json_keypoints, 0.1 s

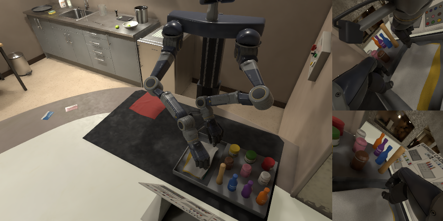R 591 147 70, 13 16 -98, 64 74 20, 7, tips 15 31 125, 15 63 125, 7 43 74, -10 40 66, -22 39 59. L 434 156 70, 15 14 -98, -67 -71 -20, 7, tips 15 -31 124, 15 -62 125, 6 -44 74, -10 -40 66, -22 -39 59. Base. Camera 1194 234 989, -67 -31 -67, -38 92 -4
{"right": {"points": [575.8, 128.2, 187.7, 582.2, 137.4, 67.5, 599.7, 157.4, 73.0], "thumb": [15.0, 30.9, 124.5], "index": [15.2, 62.7, 125.4], "middle": [6.5, 43.5, 74.5], "ring": [-9.7, 40.2, 65.7], "little": [-21.7, 39.1, 59.3]}, "left": {"points": [416.4, 139.8, 188.0, 425.3, 146.8, 67.8, 443.3, 166.1, 73.2], "thumb": [14.8, -31.0, 124.3], "index": [15.3, -62.3, 125.1], "middle": [6.4, -43.5, 74.1], "ring": [-10.2, -40.2, 66.1], "little": [-21.6, -38.8, 59.4]}, "base": [0.0, 0.0, 0.000]}

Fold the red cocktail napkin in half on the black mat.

{"right": {"points": [574.9, 125.3, 190.4, 581.2, 134.3, 70.1, 598.7, 154.4, 75.6], "thumb": [15.1, 30.6, 124.7], "index": [14.9, 62.6, 125.4], "middle": [6.1, 43.5, 74.1], "ring": [-9.7, 40.2, 65.8], "little": [-21.6, 39.0, 59.3]}, "left": {"points": [416.5, 136.2, 190.1, 425.3, 143.2, 69.8, 443.4, 162.5, 75.3], "thumb": [14.8, -30.7, 124.5], "index": [14.7, -62.8, 125.9], "middle": [6.3, -43.6, 73.5], "ring": [-10.2, -40.3, 66.3], "little": [-21.0, -39.4, 58.7]}, "base": [-0.1, 0.0, 0.000]}
